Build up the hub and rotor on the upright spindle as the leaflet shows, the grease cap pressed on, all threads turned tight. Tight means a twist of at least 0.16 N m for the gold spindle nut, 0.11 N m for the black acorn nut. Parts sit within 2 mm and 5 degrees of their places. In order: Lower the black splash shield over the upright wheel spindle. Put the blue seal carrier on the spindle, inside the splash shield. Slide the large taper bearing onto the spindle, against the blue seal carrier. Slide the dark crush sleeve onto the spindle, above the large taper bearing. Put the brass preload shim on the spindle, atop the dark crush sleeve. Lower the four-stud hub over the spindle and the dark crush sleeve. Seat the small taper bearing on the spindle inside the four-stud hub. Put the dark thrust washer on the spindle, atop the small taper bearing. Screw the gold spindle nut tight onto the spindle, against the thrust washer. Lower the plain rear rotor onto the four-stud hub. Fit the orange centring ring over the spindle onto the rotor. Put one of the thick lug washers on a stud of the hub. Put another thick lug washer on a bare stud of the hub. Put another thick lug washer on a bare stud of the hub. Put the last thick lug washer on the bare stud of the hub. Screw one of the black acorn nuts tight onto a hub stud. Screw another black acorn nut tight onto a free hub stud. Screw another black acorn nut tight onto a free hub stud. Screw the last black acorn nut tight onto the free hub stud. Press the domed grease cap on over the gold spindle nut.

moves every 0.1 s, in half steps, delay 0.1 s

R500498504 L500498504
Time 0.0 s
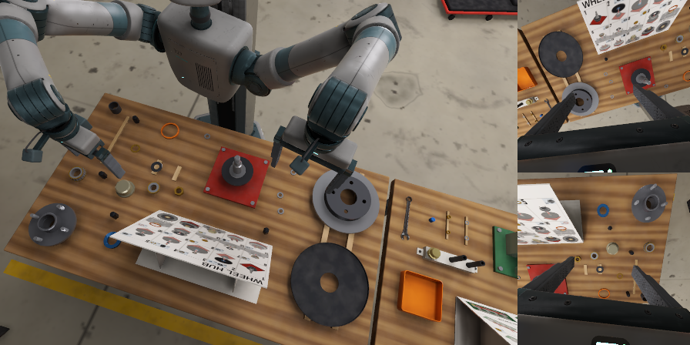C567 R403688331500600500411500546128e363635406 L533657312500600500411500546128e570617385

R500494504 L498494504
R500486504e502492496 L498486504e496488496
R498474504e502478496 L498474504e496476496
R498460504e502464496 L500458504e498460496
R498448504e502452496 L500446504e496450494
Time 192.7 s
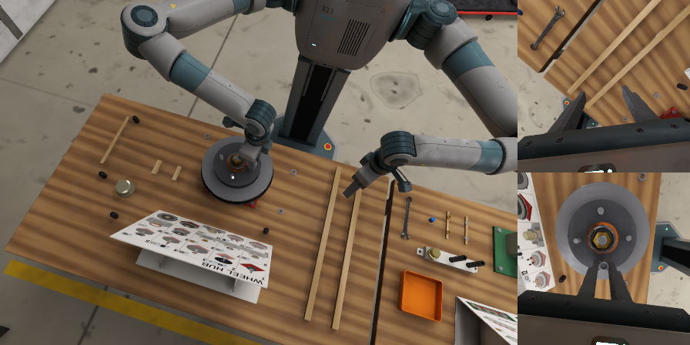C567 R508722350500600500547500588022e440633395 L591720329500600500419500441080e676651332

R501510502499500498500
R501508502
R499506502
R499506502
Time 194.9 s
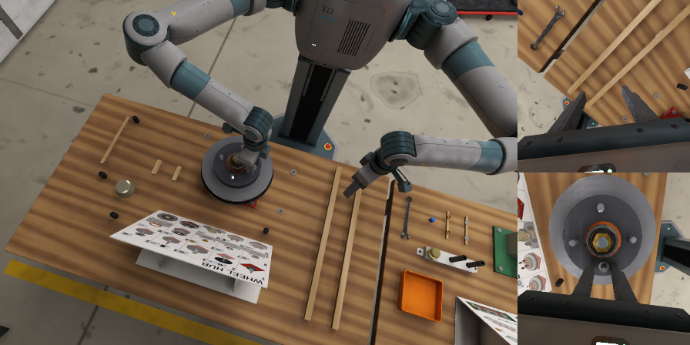C567 R508727349501600500547500588033e439636395 L591720329500600500419500441080e676651332

R515424489e518454490
R537466464
R561514438
R575546423
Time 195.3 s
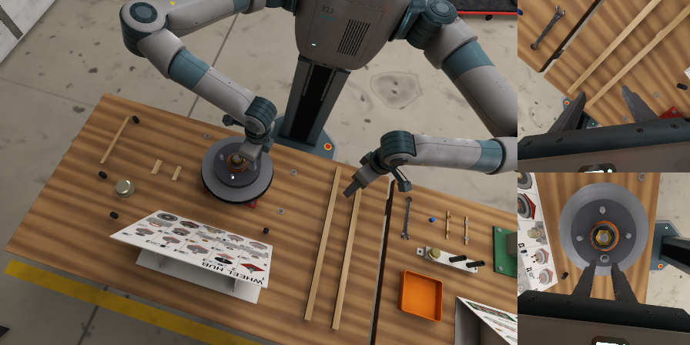C567 R511718347501600500547500588033e443631391 L591719330500600500419500441080e676651332

R581562415501500502506
R581570417
R577576422498500501500
R574584427
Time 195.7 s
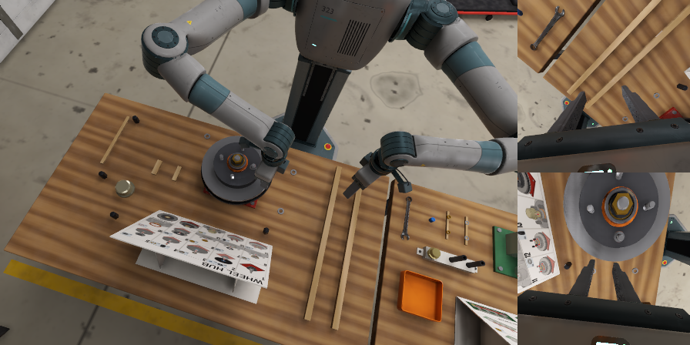C567 R523728333500600501547499588039e457639378 L591720329500600500419500441080e676651332

R564588435
R551590447e573560457
R536584462e556554470
R522574477e538550482
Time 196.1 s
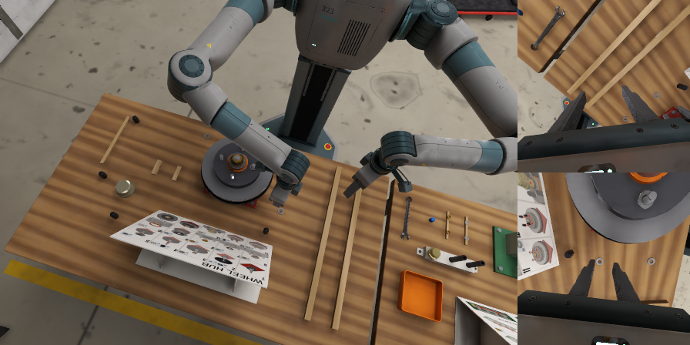C567 R533741323500600501547499588039e469648371 L591720329500600500419500441080e676651332

R511554488
R505532496
R500514500
hold
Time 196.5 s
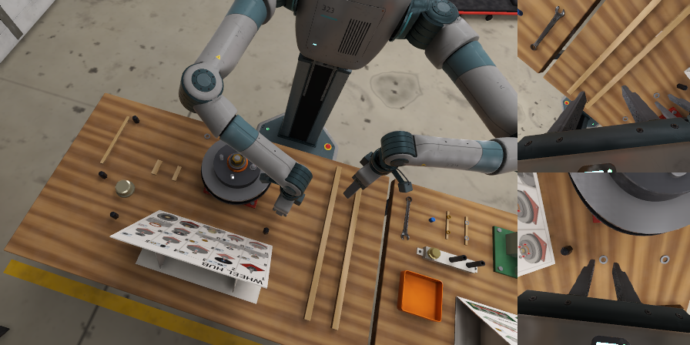C567 R535750320500600500547499588039e472653370 L591720329500600500419500441080e676650332

hold
hold
hold
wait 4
R499518502
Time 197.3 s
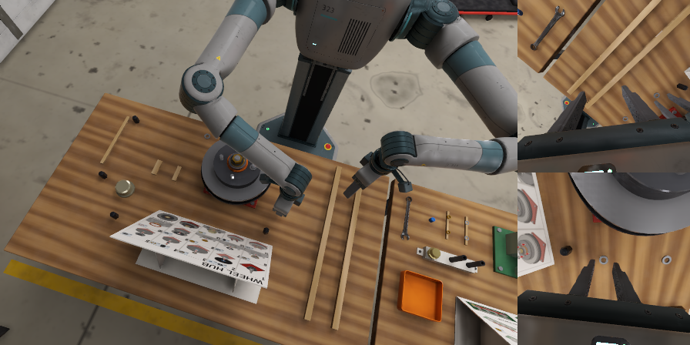C567 R535750320500600500547500588039e472653370 L591720329500600500419500441080e676650332

R499538502
R499550504
R499548502
R499540502
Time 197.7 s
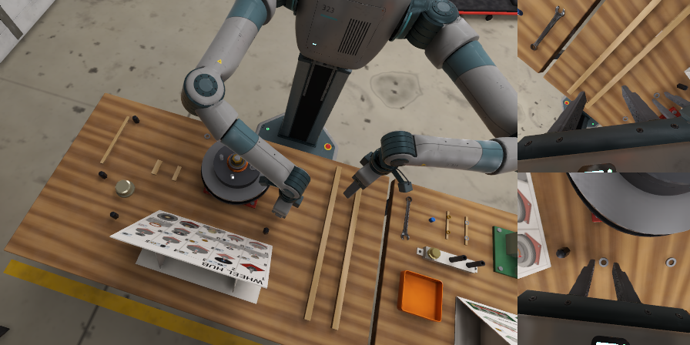C567 R535756320500600500547500588039e472656370 L591720329500600500419500441080e676650332

R499530502
R499518504
R499510504
hold
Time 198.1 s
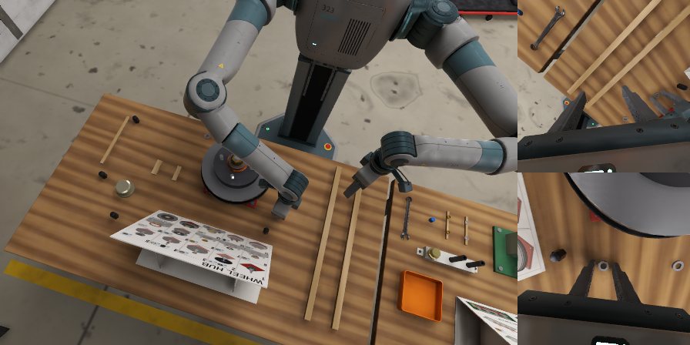C567 R535761320500600500547500588039e473660370 L591720329500600500419500441080e676650332

hold
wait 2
R499498502500500500461
hold
hold
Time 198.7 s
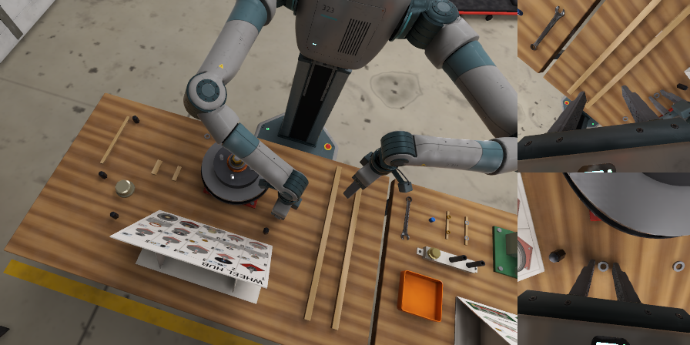C567 R535761321500600500547500588039e473660370 L591720329500600500419500441080e676650332

hold
R499480502
R499452502
R499414502
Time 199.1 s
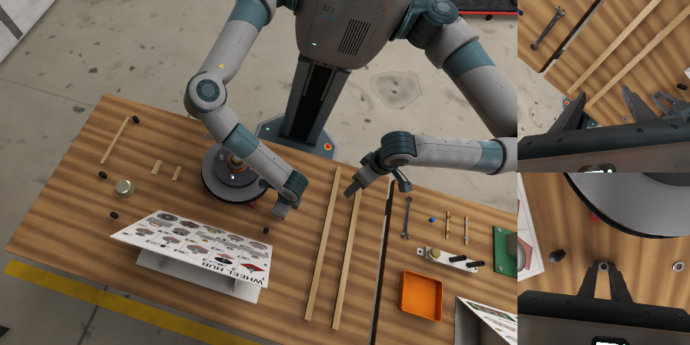C567 R535761321500600500547500588023e473660370 L591720329500600500419500441080e676650332

R495382506
R488362510
R478352517e465406517
R463354528
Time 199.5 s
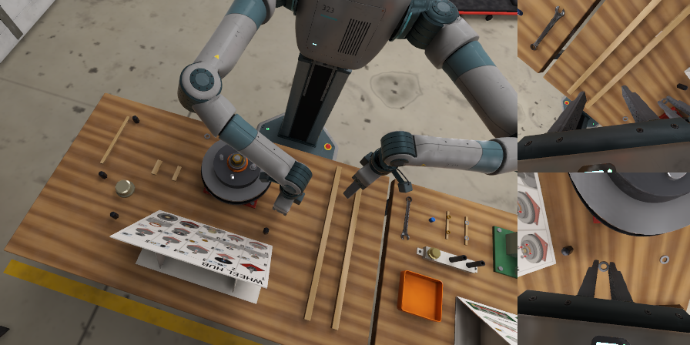C567 R534743321500600500547500588023e468647371 L591720329500600500419500441080e676650332

R447360539
R428372553
R411390565
R395408574
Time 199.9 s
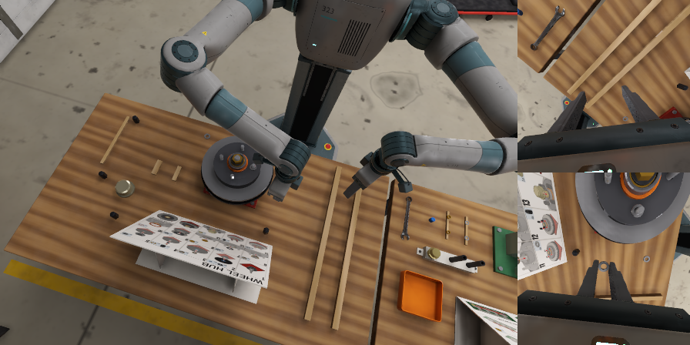C567 R528724325500600500547500588023e461636376 L592720329500600500419500441080e676651332

R385430581
R378448585e399470600
R374464588
R373480591
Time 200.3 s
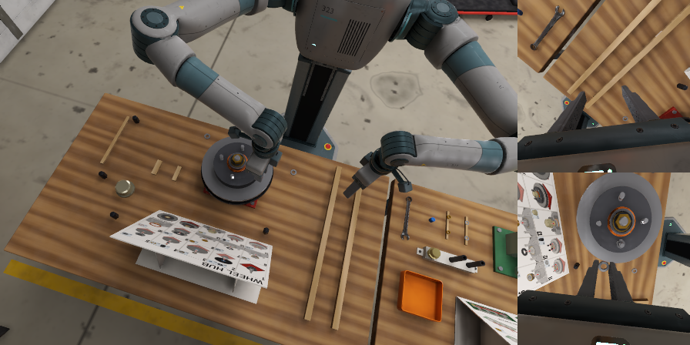C567 R511711337501600499547500588023e445629390 L591720329500600500419500441080e676651332

R373496591
R381518584
R397544573e435530595
R423562557
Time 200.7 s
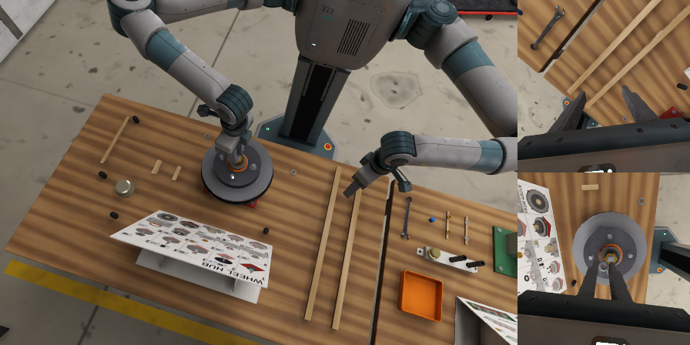C567 R489710352501600500547500588023e427630413 L591720330500600500419500441080e676651332

R453570537
R475558522
hold
R497516505
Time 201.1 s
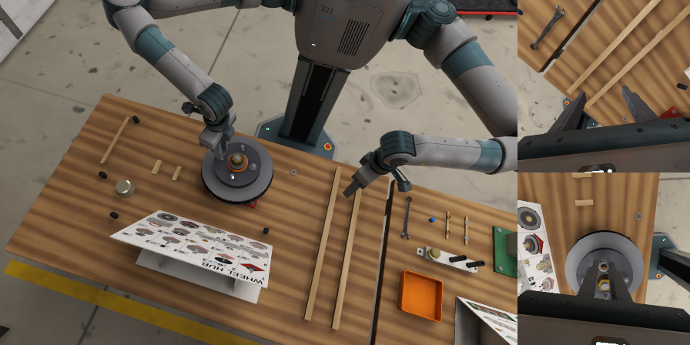C567 R481720358501600500547499588023e423635418 L591720329500600500419500441080e676651332

hold
hold
hold
hold
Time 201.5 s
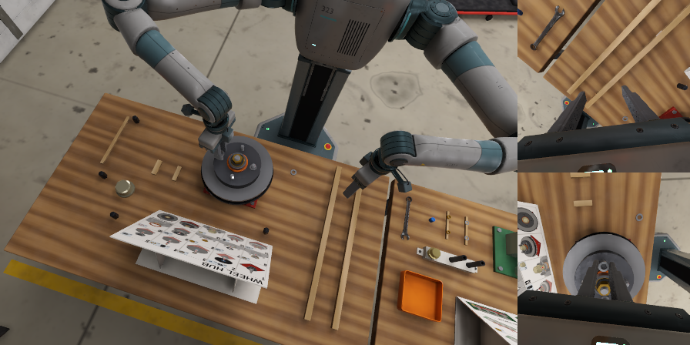C567 R481722358500600500547500588023e423635419 L591720329500600500419500441080e676651332

hold
hold
R502498499
R504498499
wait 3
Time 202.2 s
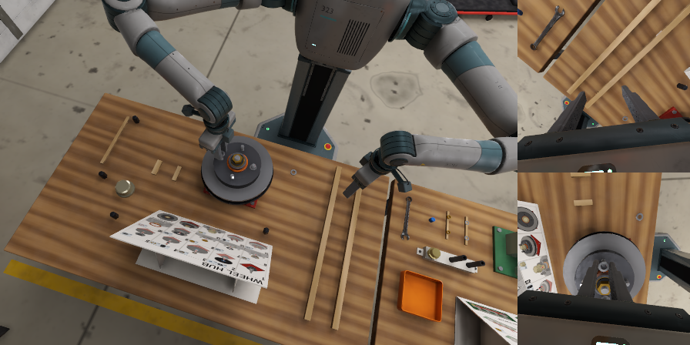C567 R481722358500600500547500588023e423635418 L591720329500600500419500441080e676651332

hold
R501504502
R499510502
R499512502
R501510502
R501506502
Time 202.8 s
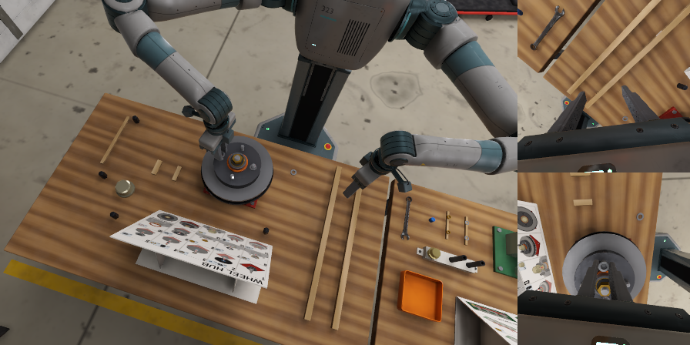C567 R481723358500600500547499588023e423636418 L591720329500600500419500441080e676651332

R501504502
R501504502
R501504504
R501506502
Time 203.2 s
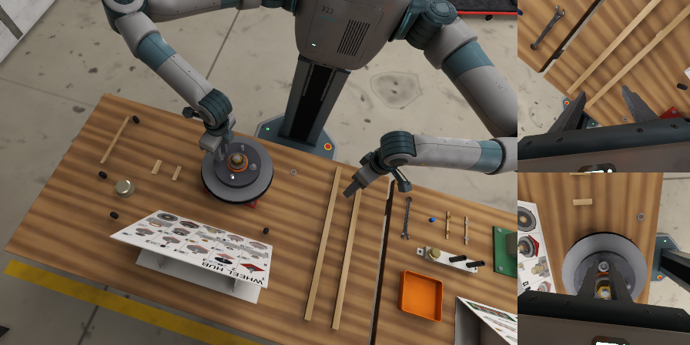C567 R481724358500600500547500588023e423637418 L591720329500600500419500441080e676651332

R501510502
R501516502
R503522503
R503524503
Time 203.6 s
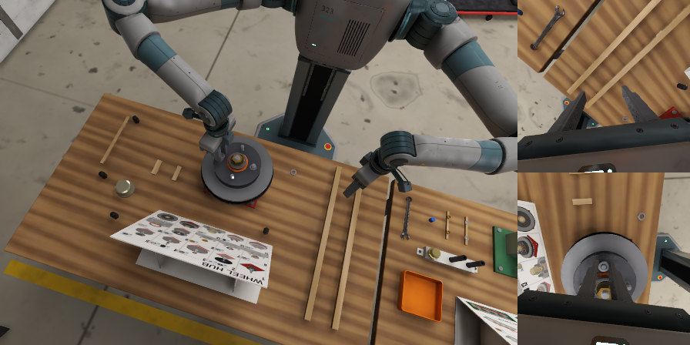C567 R481726358500600500547500588023e423638418 L591720329500600500419500441080e676651332

R501522502
hold
R501506502
hold
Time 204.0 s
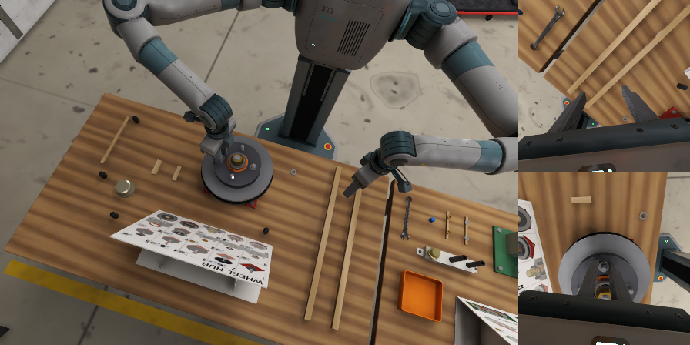C567 R481730358500600500547500588023e424640417 L591720329500600500419500441080e676651332

hold
hold
R501498502500500500510
hold
hold
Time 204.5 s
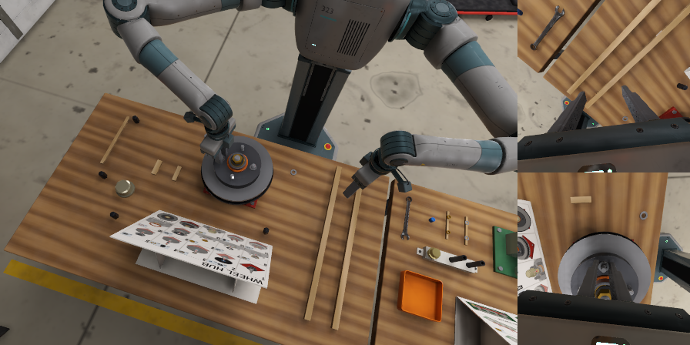C567 R481730358500600500547500588033e424640417 L591720329500600500419500441080e676651332

hold
R501486502
R501466502
R501438502e501466504
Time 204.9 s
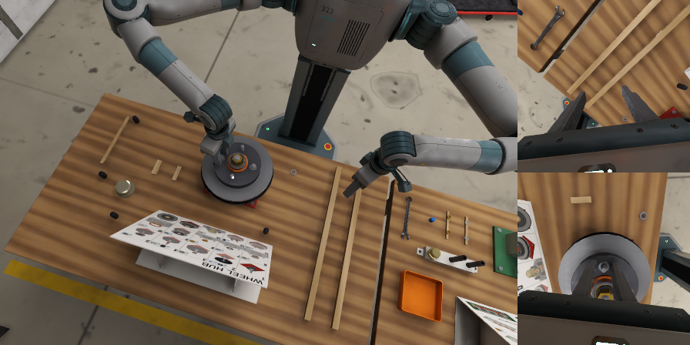C567 R481728358500600500547500588033e423639417 L591720329500600500419500441080e676651332

R502414501e502456506
R492420523e493460525
R477456561e474482560
R459496598
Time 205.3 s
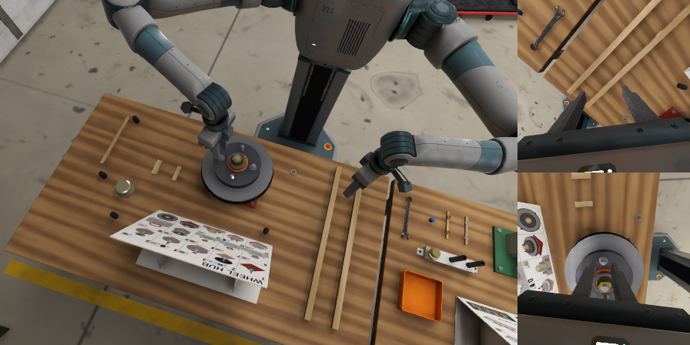C567 R480718359500600500547500588033e423634419 L591720329500600500419500441080e676651332

R447526621
R443544628500500500506
R444556626
R450572618
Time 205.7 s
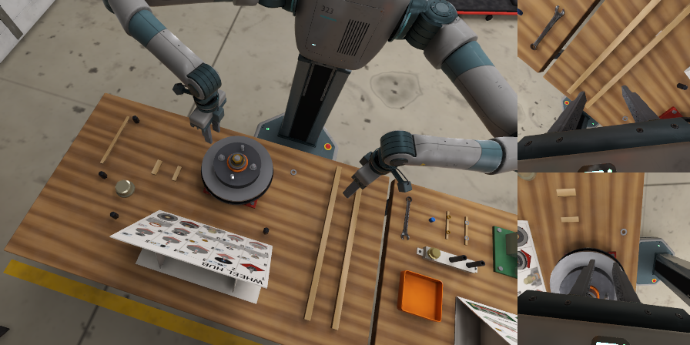C567 R471723379500600499547500588039e415638441 L591720330500600500419500441080e676651332

R455588608e479546604
R464600588
R473606569
R483600547
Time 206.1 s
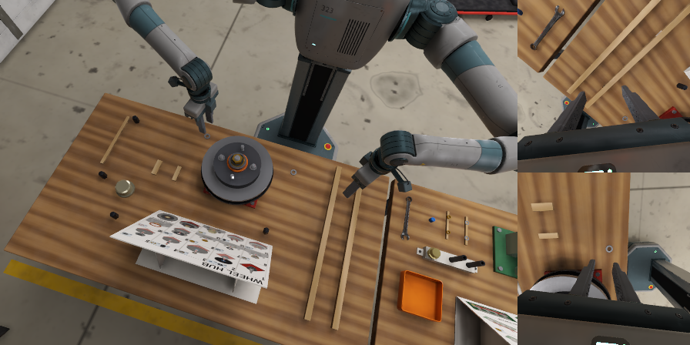C567 R465735392500600500547500588039e412644454 L591720330500600500419500441080e676651332

R492588528
R496564514
R500538508
hold
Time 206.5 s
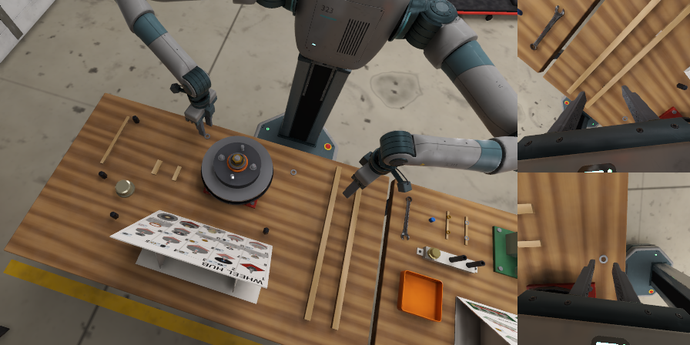C567 R463749397500600500547500588039e412650457 L591720329500600500419500441080e676651332

hold
hold
hold
R502520499
R501538498e503510476
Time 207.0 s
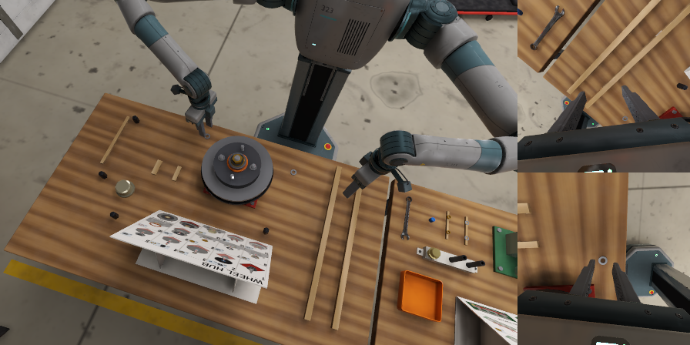C567 R463750397500600500547500588039e412651457 L591720330500600500419500441080e676651332

R503550497e503512470
R503546497
R502540501
R502530501499500502500
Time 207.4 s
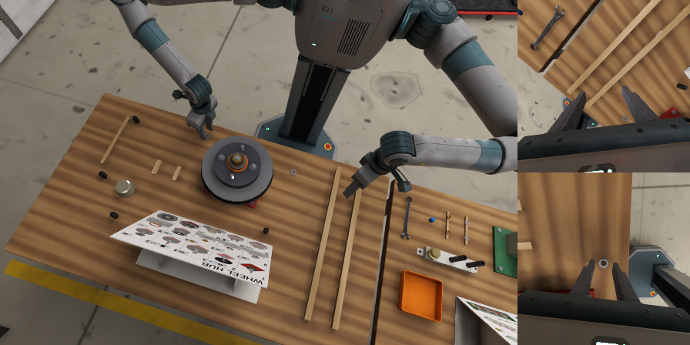C567 R463758396500600500547500588039e412653453 L591720329500600500419500441080e676651332

R501520502
hold
hold
hold
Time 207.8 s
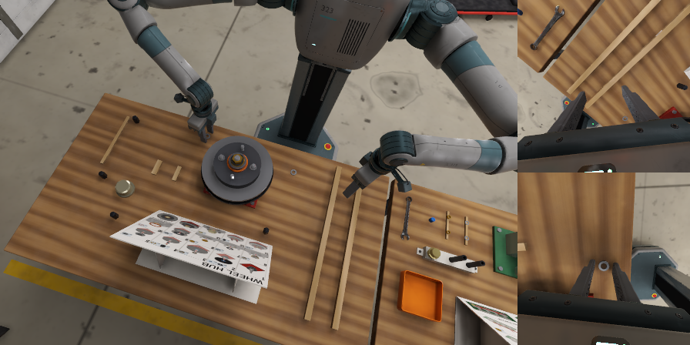C567 R463761397499600500547500588039e413654452 L591720330500600500419500441080e676651332

R502498501
hold
R502498501500500500461
hold
hold
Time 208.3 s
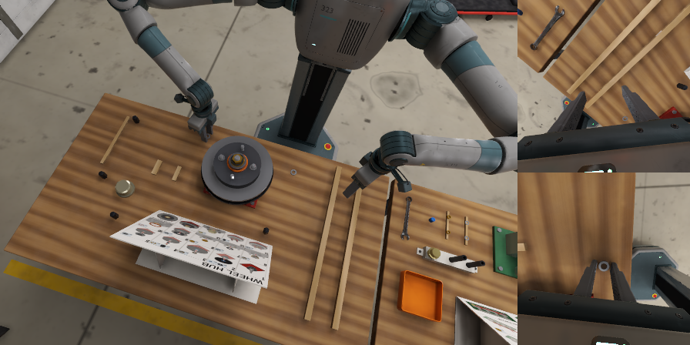C567 R463761396499600500547500588023e413654452 L591720329500600500419500441080e676651332

hold
R502492501
R504468501500502500500
R508434498500506500500
R519400488500526500500
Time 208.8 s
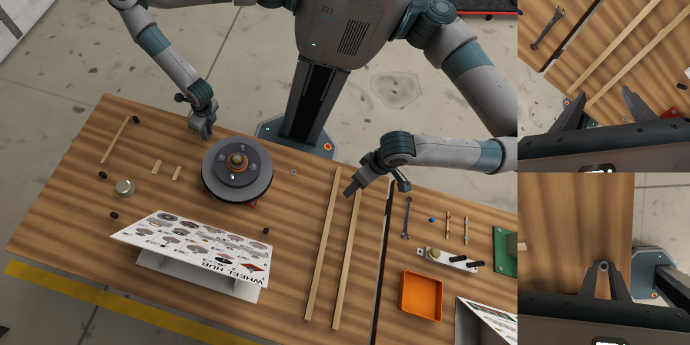C567 R463759396500600500547500588022e412654452 L591720329500600500419500441080e676651332

R532376476500546500500
R549370462500562500500e507452454 Le498500499
R565372451500570500500
R579382438502572499500
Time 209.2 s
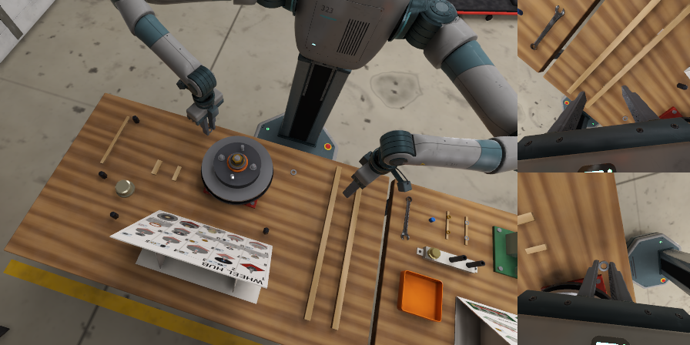C567 R470738391500600499570501571022e413646449 L591720330500600500419500441080e676651332

R590392431502574499500
R600406424502574499500
R605418418501574502500e554450354
R605438420501574502500e563456356
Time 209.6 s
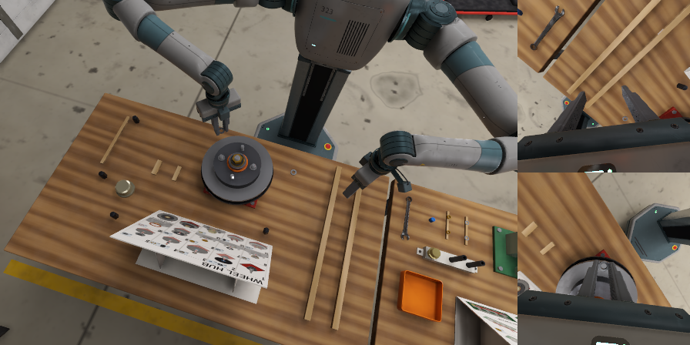C567 R482725381500600500590500543022e416641435 L591720329500600500419500441080e676651332

R600458424500574500500e565466370
R580490440498570501500
R555516460498562501500
R531524478498542501500
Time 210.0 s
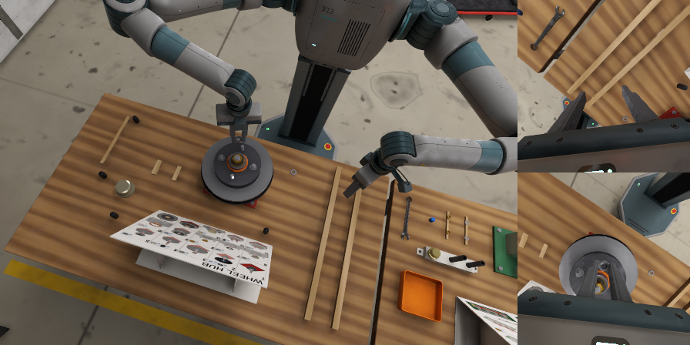C567 R496719369499600501600501505022e425635414 L591720329500600500419500441080e676650332

hold
R506506498499510498500
hold
R501500502
